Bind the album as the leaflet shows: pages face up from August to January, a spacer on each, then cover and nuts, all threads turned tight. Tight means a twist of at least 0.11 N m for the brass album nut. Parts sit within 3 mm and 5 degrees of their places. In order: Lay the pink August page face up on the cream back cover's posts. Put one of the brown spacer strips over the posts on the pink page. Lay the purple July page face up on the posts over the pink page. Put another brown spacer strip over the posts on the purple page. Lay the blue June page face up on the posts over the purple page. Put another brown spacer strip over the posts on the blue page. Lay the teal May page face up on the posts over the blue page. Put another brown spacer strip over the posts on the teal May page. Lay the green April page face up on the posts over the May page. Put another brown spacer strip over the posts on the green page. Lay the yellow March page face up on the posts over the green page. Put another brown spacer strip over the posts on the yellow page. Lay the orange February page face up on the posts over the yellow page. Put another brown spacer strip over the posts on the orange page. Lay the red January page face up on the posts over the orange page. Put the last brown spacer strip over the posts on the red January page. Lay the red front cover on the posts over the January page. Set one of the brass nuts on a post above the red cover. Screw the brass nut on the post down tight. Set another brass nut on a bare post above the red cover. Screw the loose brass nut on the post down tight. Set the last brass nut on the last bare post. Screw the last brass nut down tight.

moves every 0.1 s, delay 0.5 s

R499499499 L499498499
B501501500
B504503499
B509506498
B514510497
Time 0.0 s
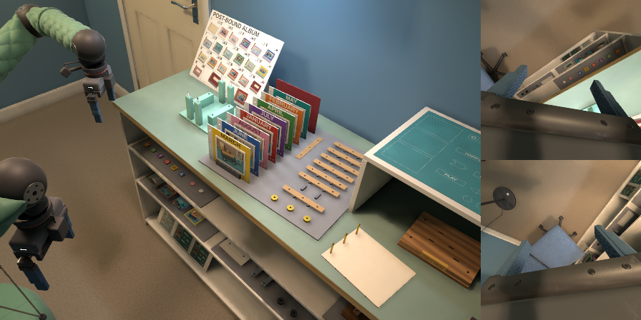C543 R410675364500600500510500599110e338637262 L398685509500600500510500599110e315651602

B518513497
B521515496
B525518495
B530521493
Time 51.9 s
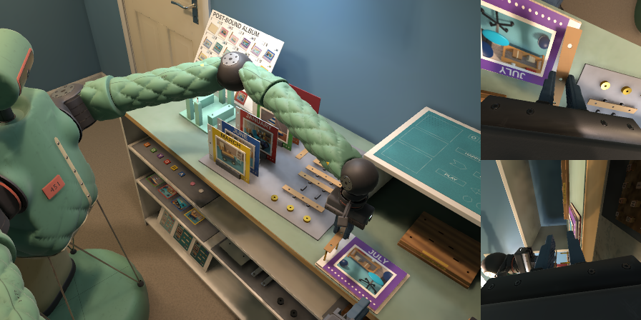C543 R578728368574500568511599488022e426674298 L572721413499600500426499567019e497652518

hold
L496499503
L494499506
L492499509
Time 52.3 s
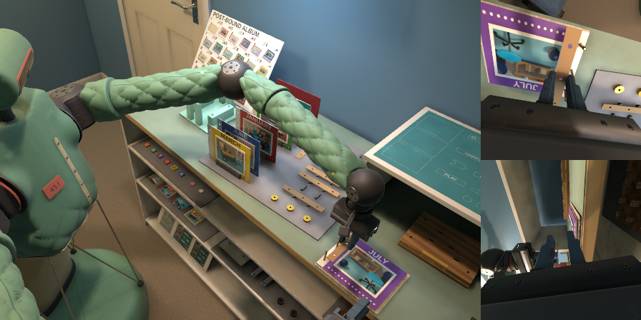C543 R578727368574500568511599488022e426674298 L574723408499600500432500574019e497655510

L491499511501500500500
L492500509
L493500506
L496500504
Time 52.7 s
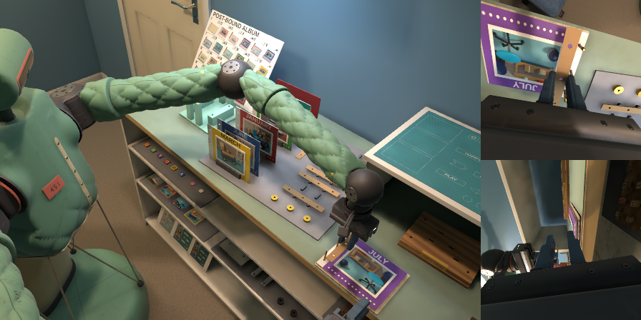C543 R578728368574500567511599488022e426674298 L573723408500600500432500574019e497655510

L498500503
L499501502
L499502501
L499504501
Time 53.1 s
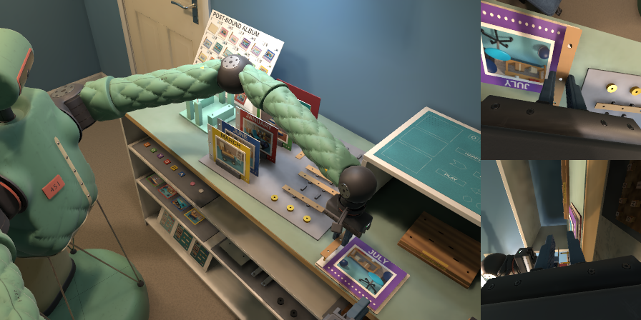C543 R578727368574500568511599488022e426674298 L570723412500600500433500574019e497653515

L499504501
L499504501
L499503501
L499500501
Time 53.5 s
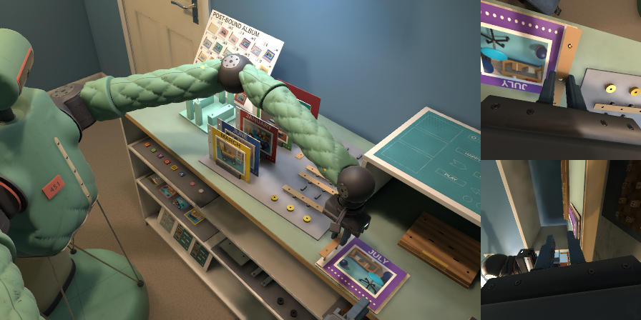C543 R578727368574500568511599488022e426674298 L570724413500600501432499574019e497654516

hold
hold
hold
hold
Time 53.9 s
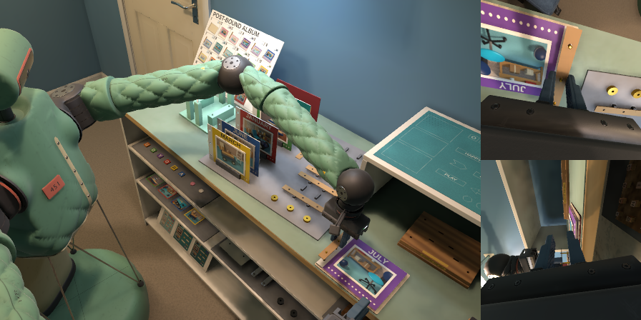C543 R578727368574500568511599488022e426674298 L570727412500600501432499574019e497655516

L499499502
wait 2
L499498502
hold
L499498501
L499502501
L499506501
L499510501
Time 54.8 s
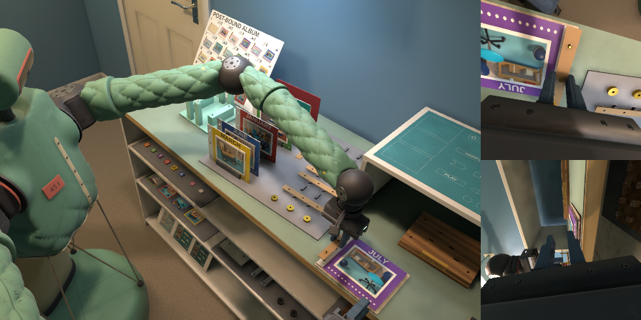C543 R578728368574500568511599488022e426674298 L570727413500600501432499574019e497655517

L500511501500500499500
L499511501
L499508501500500500512
L499504501
hold
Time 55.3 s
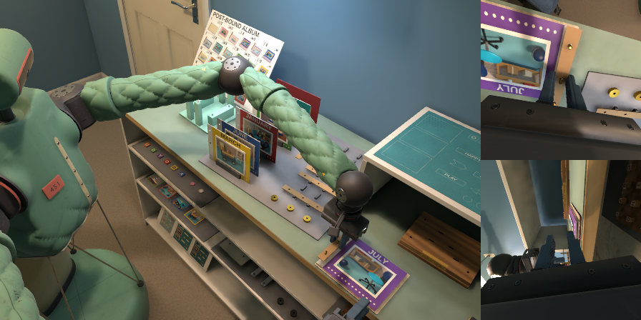C543 R578727368574500568511599488022e426674298 L570729413500600501432499574019e497656517

hold
hold
L499492501
L499484501
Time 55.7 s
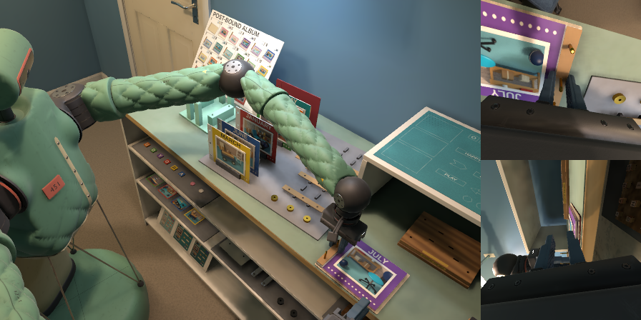C543 R578727368574500568511599488022e426674298 L570733413500600501432499574025e498658517

L499470502
L496460505499499500500e496486496
L486462516497492499500e496484516
L475472529496486499500e495486537
L470479537494482500500e493489548
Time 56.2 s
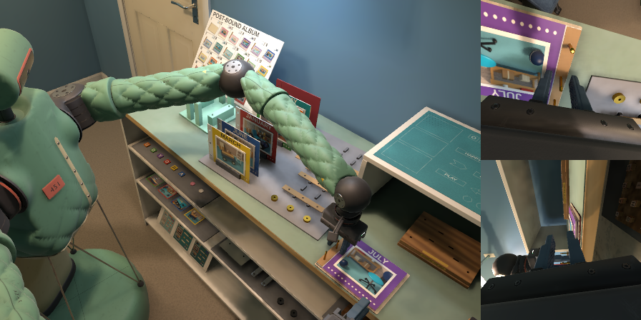C543 R578728368574500568511599488022e426674298 L570732413500600501432499574031e498658517

L470482537494482501500
L469483537494481501500
L469483537494481500500
L469483536495482500500
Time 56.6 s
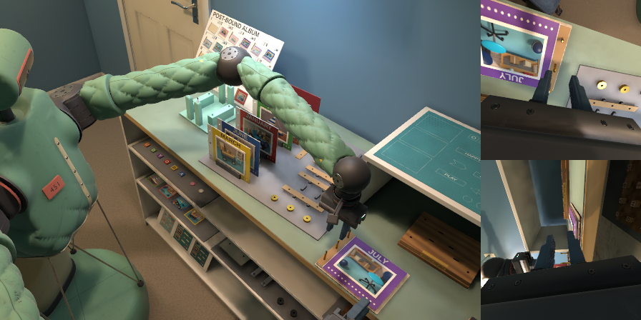C543 R578727368574500568511599488022e426674298 L566718417501600498427502568031e496650521

L469483536495482501500e483492543
L469482537494482501500e481492544
L470483537494482501500
L469483538494481500500
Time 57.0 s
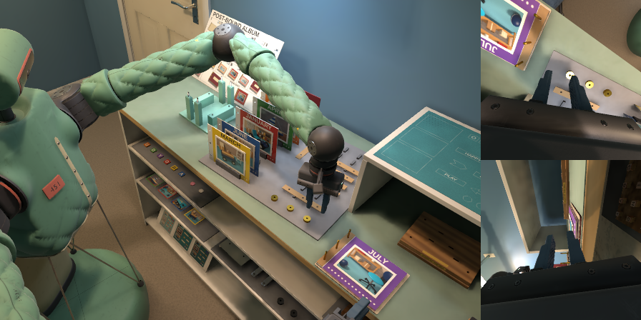C543 R578727368574500568511599488022e426674298 L554711432502599490412507547031e491643545

L469483537494481500500
L470482536495482501500e475498540
L470482537495482501500e473499539
L470483536495482500500e472501539
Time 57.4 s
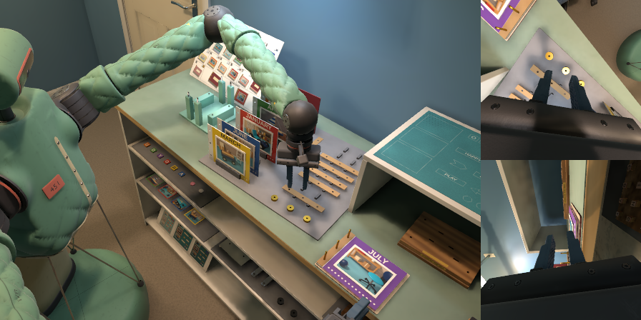C543 R578727368574500568511599488022e426674298 L542704447506598483403509522031e483637566

L470485536495482500500e472505538
L470486537494482501500e470507538
L470490537494482501500
L470493537495482500500
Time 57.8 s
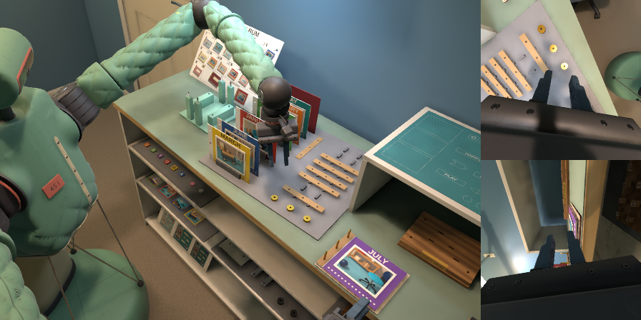C543 R578727368574500568511599488022e426674298 L530698463511597477401510494031e471635587

L470496536495482500500
L469497537495482500500
L470497536495483500500e468520531
L472497534495483500500e468520529
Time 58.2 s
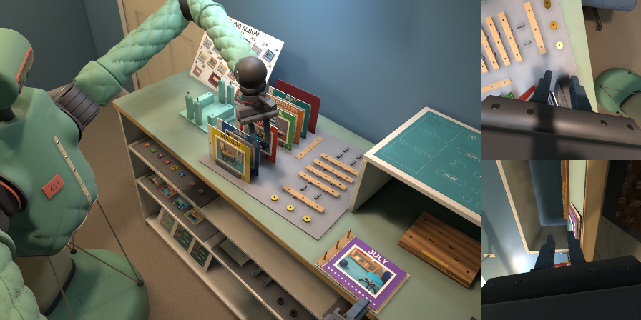C543 R578727368574500568511599488022e426674299 L518692478517595473406508467031e457636606

L475498530496485501500
L481498522497489501500
L488498514498493500500
L494499505499496500500
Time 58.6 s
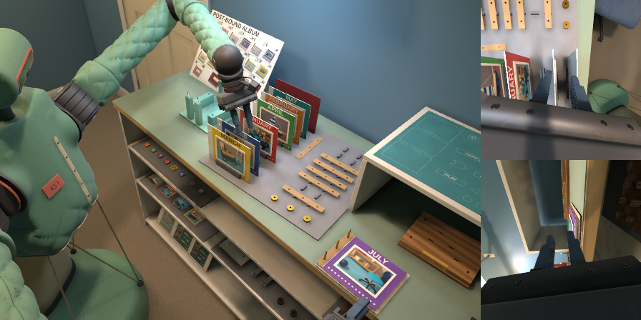C543 R578727368574500568511599488022e426674299 L506691494525592471418505444031e442643623

hold
hold
hold
hold
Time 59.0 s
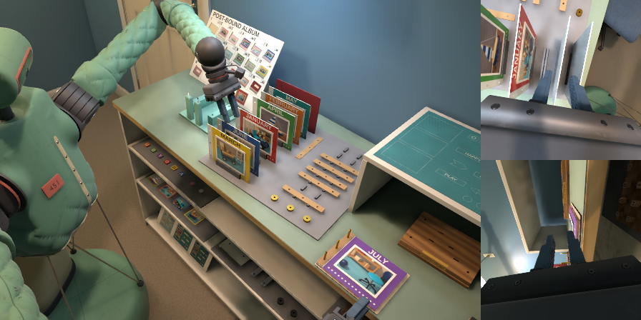C543 R578727369574500567511599488022e426674299 L497690505530591471430500429031e429653635

hold
hold
L499498498
hold
hold
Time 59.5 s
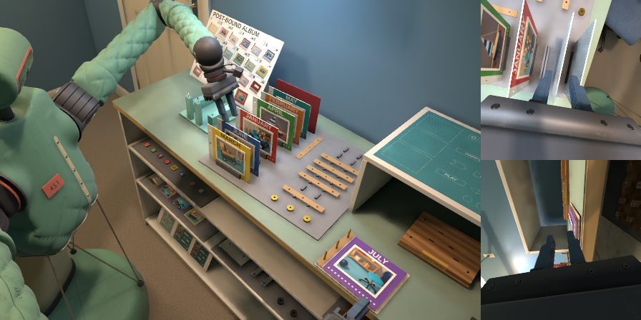C543 R578727369574500568511599488022e426674299 L496691506531591471432500427031e427655636

hold
L500503498
L502509496
L505517493
L507523491e515496490
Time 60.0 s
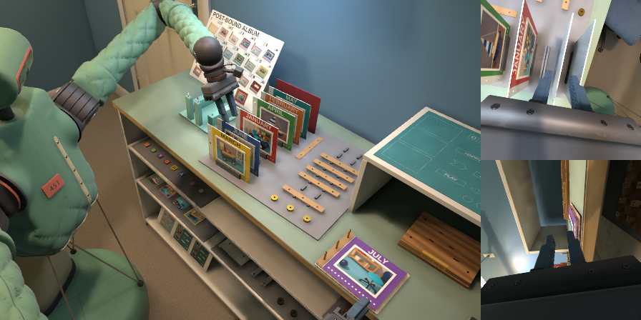C543 R578727369574500567511599488022e426674299 L496690506531591471432500427031e427654636

L507520492
L504514495
L501506497
hold
hold
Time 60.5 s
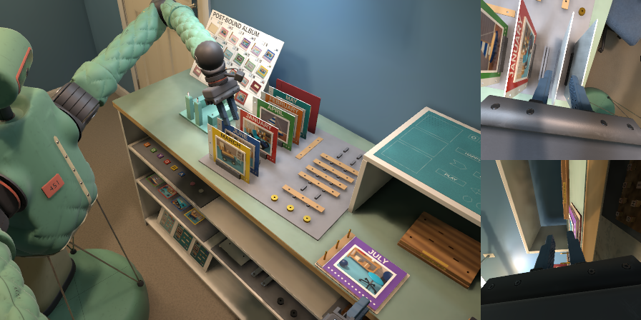C543 R578727369574500567511599488022e426674299 L498695505531591471432500427031e429655635

L499499500501500500469
hold
hold
L499498499
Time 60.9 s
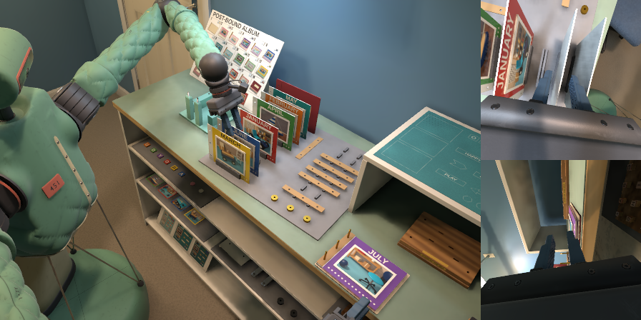C543 R578727369574500568511599488022e426674299 L500702502531591471432500427031e432654634

hold
hold
L499492499
L499483499
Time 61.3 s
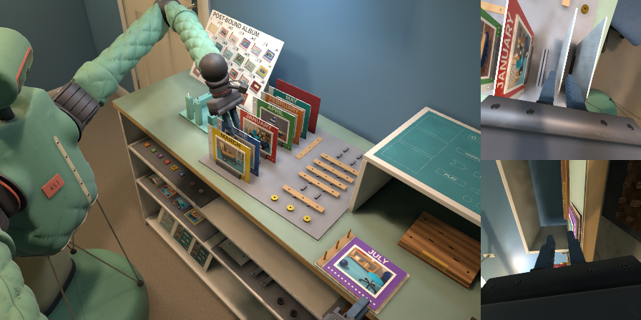C543 R578727368574500567511599488022e426674299 L500702502531591472432500427008e432654634

L498468499
L498456499e501483494
L498448499e500479493
L499443499e502478491
L499444499e503479490
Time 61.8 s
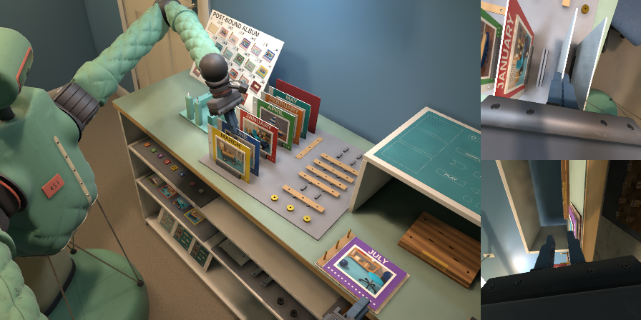C543 R578727369574500567511599488022e426674299 L500701502531591472432501427001e432654633

L502444497499500500500e504476488
L513457489496500503500
R498498500501500500509 L527471479492500506500
R498495503502500499500 L538488472489500509500
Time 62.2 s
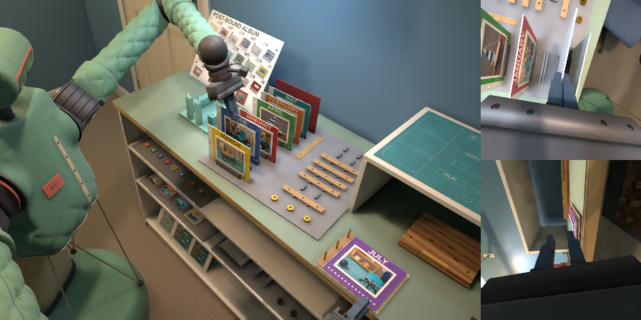C543 R578727369574500568511599488022e426674299 L500685502531591472432500427001e431648632

R497490509503499497500 L543497467487500510500e535492472
R495480518506497495500 L543501467487499509500e535495472
R493470526510496494500 L542501467486499509500e536500472
R491463533513496492500 L543502467486499509500e539504470
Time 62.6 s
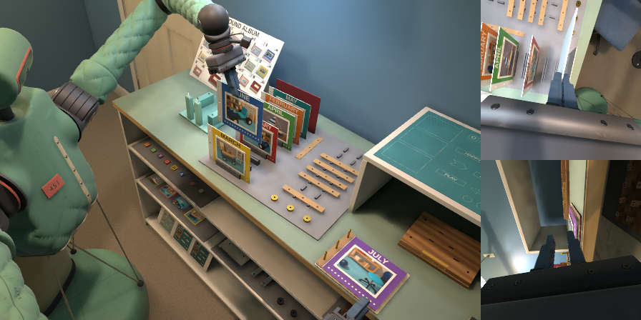C543 R578727369574500567511599488022e426674299 L502663500529591469432497427001e432639628

R490463536513495491500 L544503468486499509500e540508468
R490461537514495490500 L544503467486499509500e540511467
R490460538514494490500 L545503467486499510500e541514464
R490459538515494491500 L544503467486499510500e542517462
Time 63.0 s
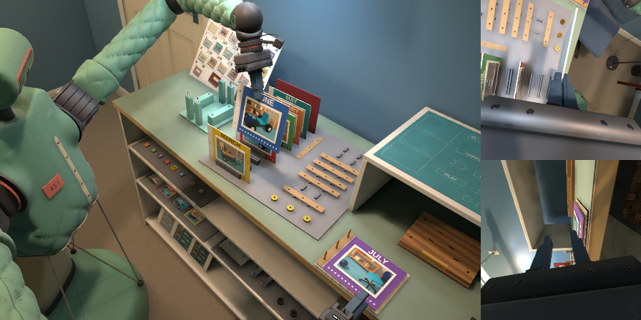C543 R578724372572495569514599493031e426676298 L519661488517588455434476429001e444636618

R489460537514495491500 L544503467486499510500e541520461
R489462534513495491500 L544503467486499509500
R491468528512496492500 L543502468487499509500
R493476521509497494500 L541501470487499509500
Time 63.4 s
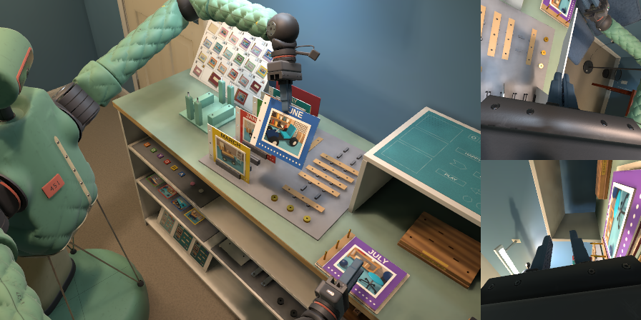C543 R575709387566473570526596512031e428681300 L538662474505579439440454435001e458638606

R494484513506498496500 L538501472488500508500
R496492505 L527501480491500506500
L516499486494499504500e517512474
R498497500 L506497494e510506484
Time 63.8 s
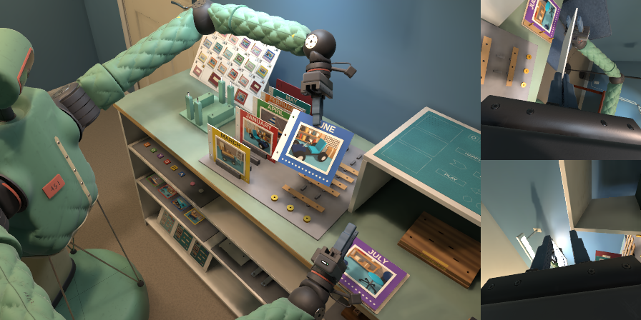C543 R571693402556452568536588532031e433686304 L557664460494566425449433446001e472644592

L500497498
hold
hold
hold
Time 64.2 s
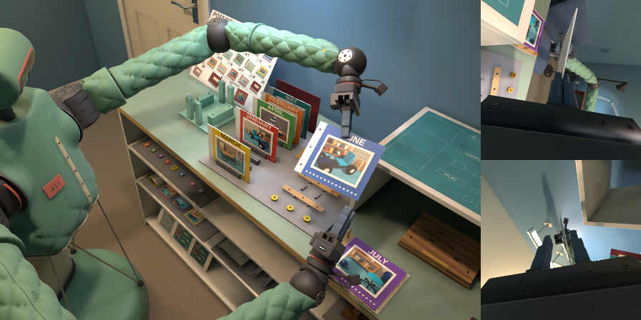C543 R570687408551443565540582541031e436688307 L572665448487552416458420457001e484653577

hold
R499498499
hold
hold
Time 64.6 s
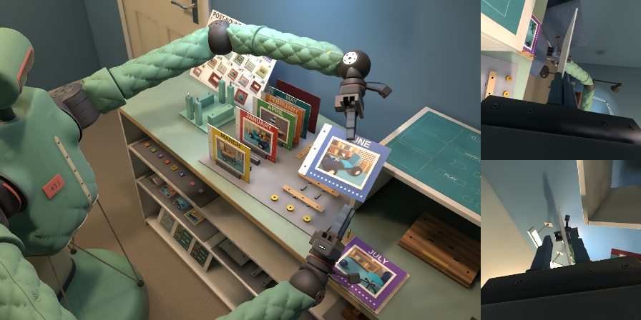C543 R570686409551443565540582541031e437688307 L574665447487550414460418459001e485653576

hold
R501496503
R505492507
R509486513
R511484515
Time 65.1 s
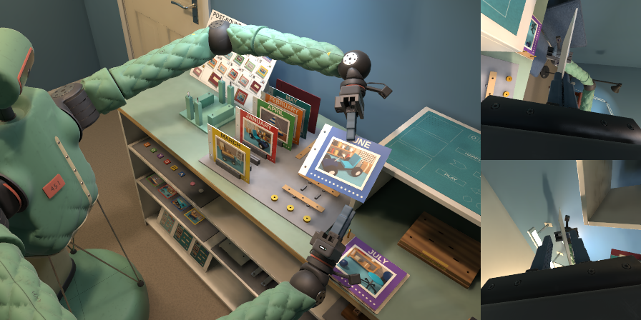C543 R570686408551443565540582541031e437688307 L574665447487550414460418458001e485653576

R509486514
R506490510
R502494504
hold
hold
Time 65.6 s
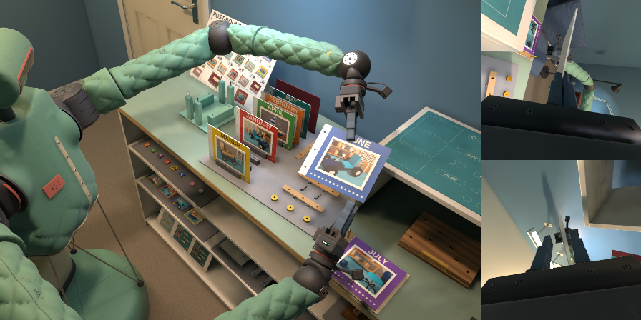C543 R572684411550443565540582541031e439687309 L574665447487550414460418458001e485653576

R498498500500499500469
hold
R499498500
hold
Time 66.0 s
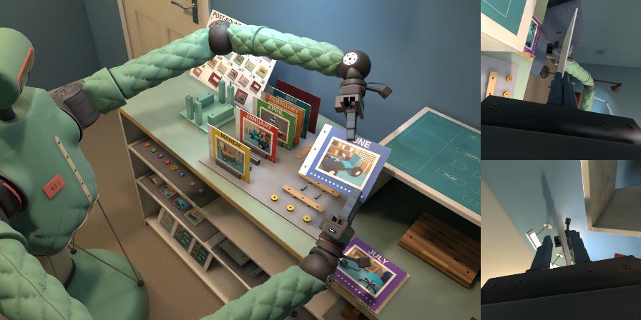C543 R576680416551443565540582541031e442686313 L574665447487550414460418458001e485653576

hold
hold
hold
hold
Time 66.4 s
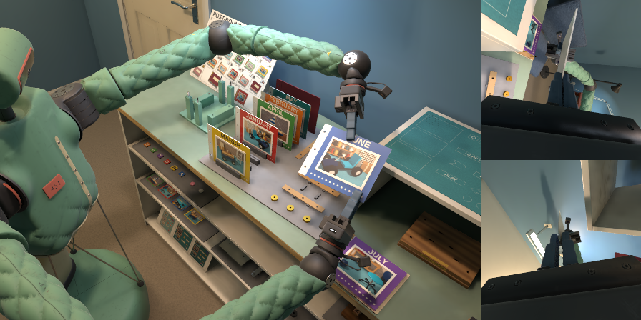C543 R576680416550443565540582541002e442686313 L574665447487550414460418459001e485653576

L499498499500500500530
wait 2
L498499500
L498497503
L500493508
R499500497500501500500 L502493518502501499500
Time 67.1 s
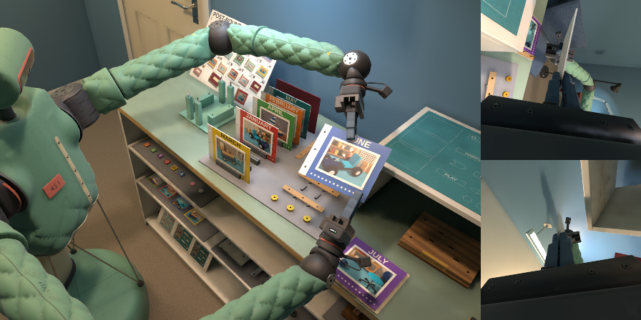C543 R576680416550443565540582541001e442686313 L574665447487550414460418459018e485653576

R501504493498501501500 L504498529506502498500
R504511484495502503500 L505510534511502497500
R507517475492503505500 L505524530515503496500
R510524466490504507500e494489494 L505534526517504496500e505495487
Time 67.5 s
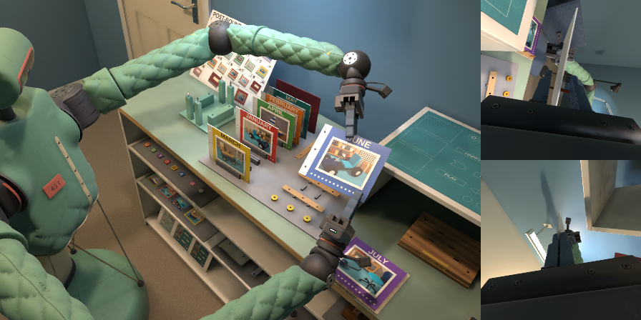C543 R576680416550443565540582541001e442686313 L574664448487550414460418459031e484654576

R512528460488505509500 L506538524519505495500
R513531458487506509500 L506538526519504495500
R512531458486506509500 L506537527519504495500
R512531460486505509500 L507537527519504495500
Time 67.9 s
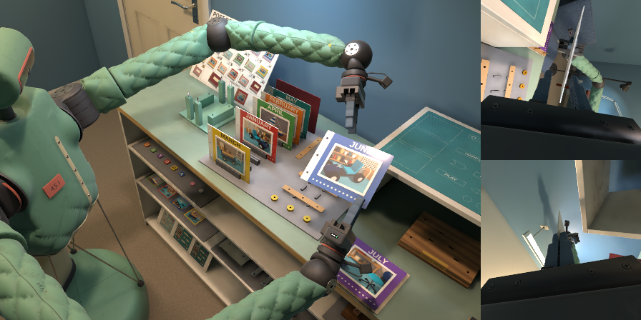C543 R577683412553448567538585536001e441685312 L577667460487559420456424452031e483652579

R513530458486505509500 L507537526519504495500
R512531459487505509500 L506538527519504495500e508499483
R511528462488505509500 L506537527519505495500
R508521469490504507500 L507536527519505494500
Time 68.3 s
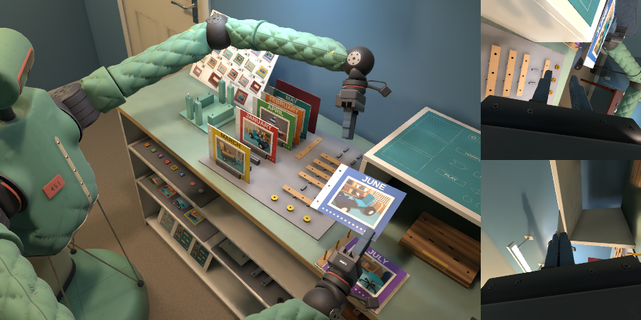C543 R582696395563467570529594518001e436679307 L580683471487578439448442437031e482649577

R505513480493503504500 L507535527518504495500
R502507489496502502500 L507534527518504495500
L506532525517504495500
L505525520514503496500e509503482
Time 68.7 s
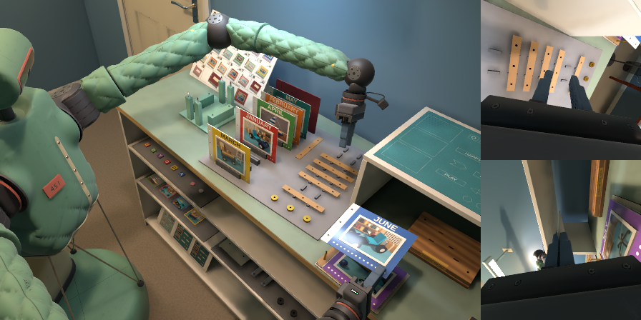C543 R587710378571489570517599498001e433672305 L584700482491592462440465428031e483647575

L503517514510502497500
L501508508506501498500
hold
hold
